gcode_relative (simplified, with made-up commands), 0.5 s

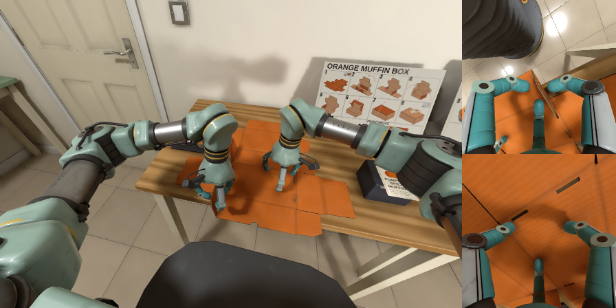R 547 -40 17, 0 1 -100, -51 86 1, 88, tips 0 -52 146, 47 26 145, -44 25 146. L 385 136 45, -21 0 -98, -1 100 0, 32, tips 0 24 132, 21 -12 132, -21 -12 132. Base. Head 14 44. Camera 102 21 523, 70 17 -69, 24 -97 0

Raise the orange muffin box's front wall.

T1 G91 G1 X0.0 Y0.0 Z0.0 A0.0 B0.0 C0.0 S92.8
T2 G91 G1 X0.0 Y0.0 Z0.0 A0.0 B0.0 C0.0 S18.5
T2 M100 (thumb) 0.0 -4.7 0.1
T2 M100 (index) -6.2 4.0 0.1
T2 M100 (middle) 6.2 3.9 0.1
